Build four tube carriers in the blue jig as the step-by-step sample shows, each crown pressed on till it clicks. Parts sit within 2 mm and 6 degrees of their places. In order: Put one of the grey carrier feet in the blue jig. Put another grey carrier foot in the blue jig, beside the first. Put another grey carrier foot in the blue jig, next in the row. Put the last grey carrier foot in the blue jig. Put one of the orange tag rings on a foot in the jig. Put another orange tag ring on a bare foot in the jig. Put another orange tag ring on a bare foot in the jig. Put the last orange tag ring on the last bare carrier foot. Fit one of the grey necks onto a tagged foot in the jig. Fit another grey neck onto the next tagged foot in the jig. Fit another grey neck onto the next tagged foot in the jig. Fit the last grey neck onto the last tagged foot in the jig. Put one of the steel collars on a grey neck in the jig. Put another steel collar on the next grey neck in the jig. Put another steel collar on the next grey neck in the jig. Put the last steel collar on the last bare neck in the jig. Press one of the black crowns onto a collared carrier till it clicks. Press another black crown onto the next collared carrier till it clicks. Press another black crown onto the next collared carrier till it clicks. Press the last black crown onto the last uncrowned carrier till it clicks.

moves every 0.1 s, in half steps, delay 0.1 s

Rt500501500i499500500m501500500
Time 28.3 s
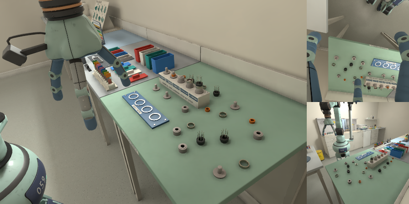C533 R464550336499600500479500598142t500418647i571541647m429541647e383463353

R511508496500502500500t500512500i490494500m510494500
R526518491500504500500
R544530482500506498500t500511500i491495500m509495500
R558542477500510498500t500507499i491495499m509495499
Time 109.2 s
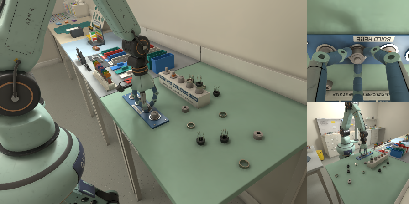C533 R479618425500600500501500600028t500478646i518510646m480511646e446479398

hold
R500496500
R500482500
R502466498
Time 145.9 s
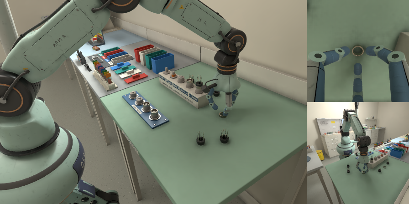C533 R551616406500600500501500600037t500473646i523513646m477513646e479509389

hold
R500518500
R502534500
R502530500
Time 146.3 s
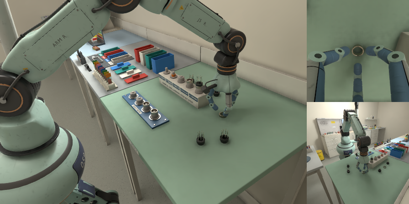C533 R551617406500600500501500600037t500473646i523513646m477513646e479509390

R500516500
R500508500
hold
Rt500501500i497499499m503498499
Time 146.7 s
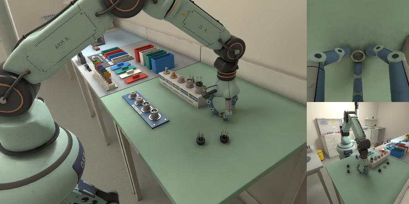C533 R552621406500600500501500600037t500473646i523513646m477513646e481512390

Rt500505499i493496498m507496498
Rt500506498i492496497m508495497
R498502502m507496498
R496490501t500504499i496498498m505497498
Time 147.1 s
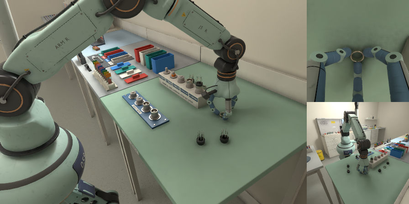C533 R552622406500600500501500600025t500478645i517510644m483510644e481512390

R490478500i497498499m504498499
R469474500
R444476503t500503499i496498499
R421478507t500504499
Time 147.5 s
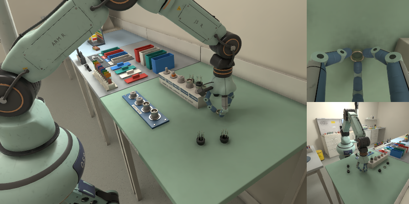C533 R547617406500600500501500600024t500478645i517510644m483509645e478507390

R406478510
R399480515m504498498
R398484521i496497499
R399486527
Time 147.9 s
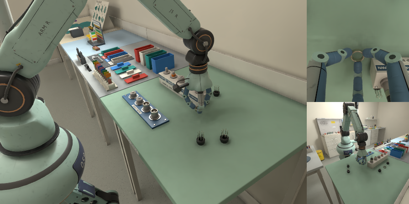C533 R526613409501600501501499600024t500479645i516510644m483510645e467493390

R404486530
R406486534i495497498
R406488541
R409490547500500502500
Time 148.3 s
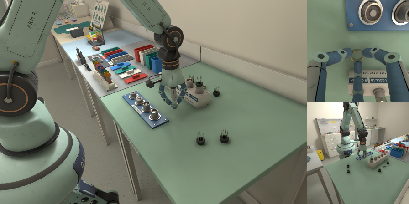C533 R505610416501600500501500600023t500479645i517509645m484510645e454483392

R412490552
R413492556
R417494557
R428496555
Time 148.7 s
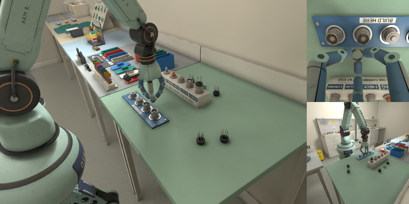C533 R485608427501600500501500600023t500479645i516509645m484510645e444477395

R439498551
R453502542
R468504528
R485502515
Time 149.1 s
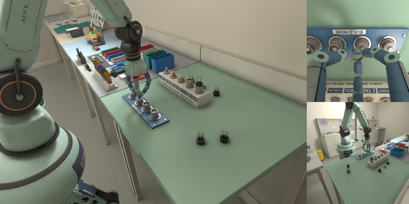C533 R473608437501600500501500600023t500479645i516509645m484510645e439476399

hold
hold
hold
R502506502501500506500
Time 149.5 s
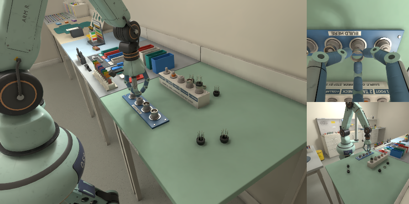C533 R472608439500600500501500600023t500479645i516509645m484510645e438476400

R502512502505500507500
R498516498510500492500
R491518494512500478500
R490516498509500483500
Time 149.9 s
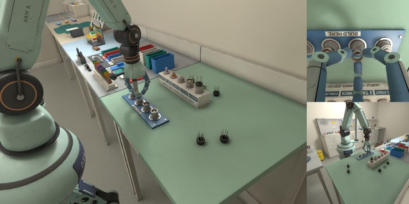C533 R472611439503600505501495600023t500479645i516509645m484510645e439476400

R496512501
R506508503
R509504504498500502500
R508504502491500513500
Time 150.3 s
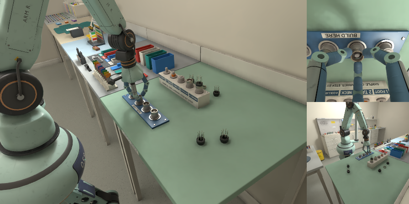C533 R472614439507599507500493600023t500479645i516509645m484510645e439476401

R506504503489500524500
R502504502492500519500i494497497m503497499
hold
hold
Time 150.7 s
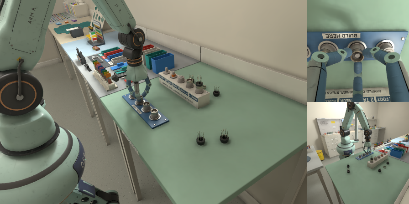C533 R472614439495600501501499600023t500479645i516510645m483509645e443479403

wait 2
Rt500502499i497498498m503498499
Rt500501500i499499500m501499500
Rt500499500i501501500m499501500
Rt500497500i502501500m498501500
Rt500498500m498501500
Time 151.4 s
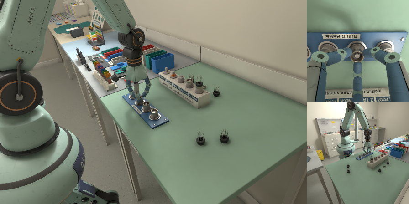C533 R472614439495600501501499600025t500478645i517510645m482510645e443479403

hold
R500498500i503501501m498501501
R504484501499500496500t500498501i504502502m497502501
R511470504498500491500i504502502m497502501
